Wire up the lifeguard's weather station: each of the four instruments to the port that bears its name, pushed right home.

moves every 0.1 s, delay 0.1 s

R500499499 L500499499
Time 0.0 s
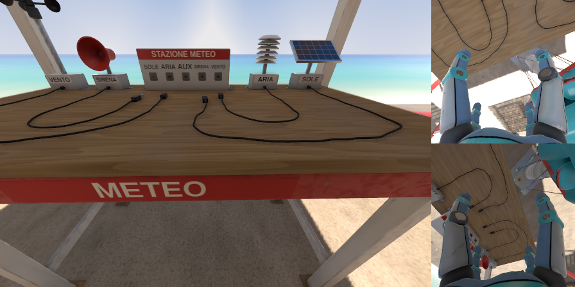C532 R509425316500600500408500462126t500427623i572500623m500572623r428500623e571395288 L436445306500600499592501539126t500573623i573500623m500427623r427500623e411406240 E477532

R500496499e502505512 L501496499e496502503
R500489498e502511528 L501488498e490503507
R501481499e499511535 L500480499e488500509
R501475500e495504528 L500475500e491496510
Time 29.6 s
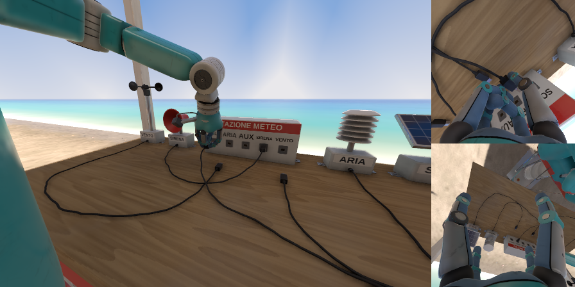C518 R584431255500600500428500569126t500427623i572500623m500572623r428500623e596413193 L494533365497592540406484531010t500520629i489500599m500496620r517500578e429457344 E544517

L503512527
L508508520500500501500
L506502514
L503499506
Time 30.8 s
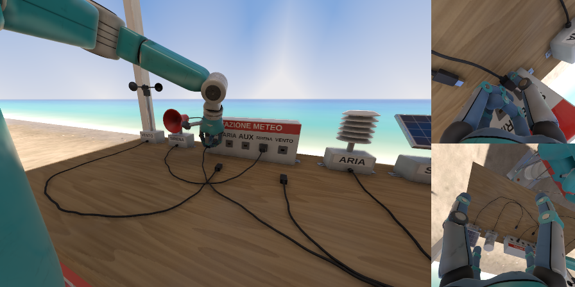C518 R584431256500600500428500569126t500427623i572500623m500572623r428500623e596413193 L496538379492590542407478529010t500520629i489500599m500496620r517500578e435460345 E544517

L504498511
L505499511
L506499513
L506499513
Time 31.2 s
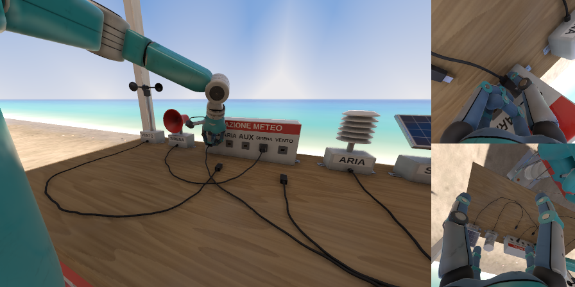C517 R584431255500600500428500569126t500427623i572500623m500572623r428500623e596413193 L498538384491590542407478528010t500520629i489500599m500496620r517500578e437461346 E544517

L505498512
hold
L501499501
L500499500
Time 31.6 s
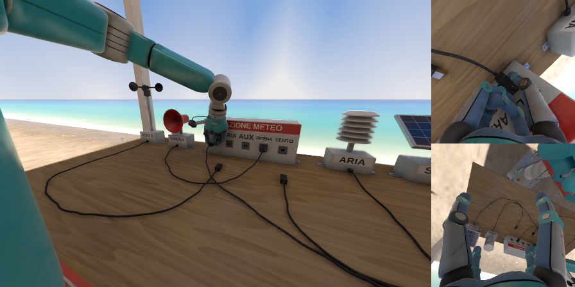C517 R584431255500600500428500569126t500427623i572500623m500572623r428500623e596413193 L499538387491590542407478528010t500520629i489500599m500496620r517500578e440462346 E544517

hold
hold
Lt500496497m500491502
Lt500511498m500492500
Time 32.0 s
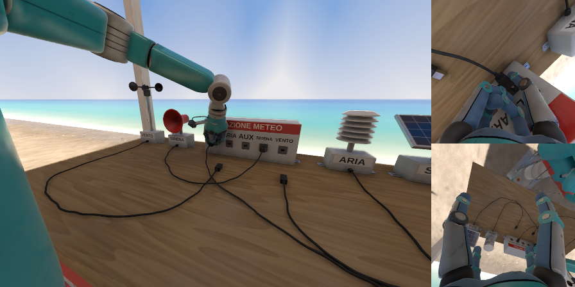C517 R584431255500600500428500569126t500427623i572500623m500572623r428500623e596413193 L499538387491590542407478528011t500520629i489500599m500496620r517500578e439462346 E544517

Lt500514499m500492500
Lt500515499m500490501
Lt500515498m500494503
Lt500515497m500497503
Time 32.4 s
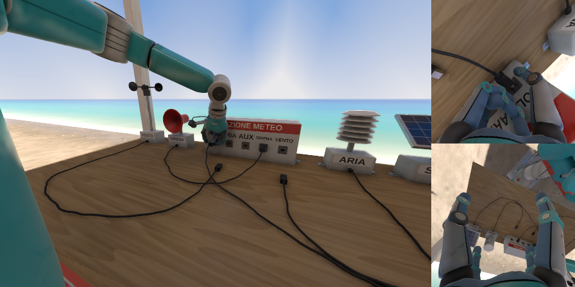C518 R584431256500600500428500569126t500427623i572500623m500572623r428500623e596413193 L499538387492590542407478528036t500535627i489500599m500485620r517500578e439462346 E544517

Lt500510496m500501502
Lt500502497
Lt500498498
hold
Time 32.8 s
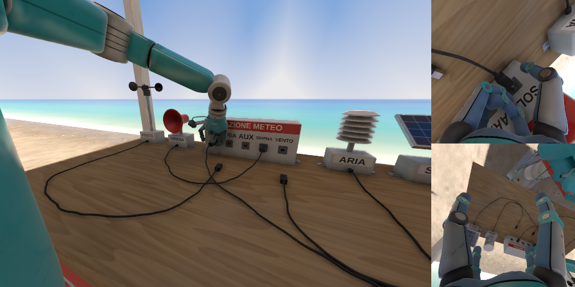C518 R584431256500600500428500569126t500427623i572500623m500572623r428500623e596413193 L499538387492590542407478528046t500545623i489500599m500485623r517500578e439462346 E544517

Lt500501500
Lt500501500
hold
L497499497497501499500
L495499495493502497500
